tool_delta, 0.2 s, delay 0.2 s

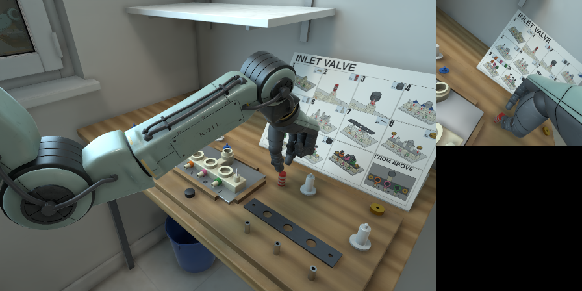R 148 362 518, 0 100 0, 72 0 70, 6, tips 20 38 147, 21 74 148, 8 53 89, -14 48 79. Base. Camera 448, -1 52 86, 100 2 0

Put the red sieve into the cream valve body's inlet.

R501500519500500500509t499494501i499507501m500500501r500500501 B500500500
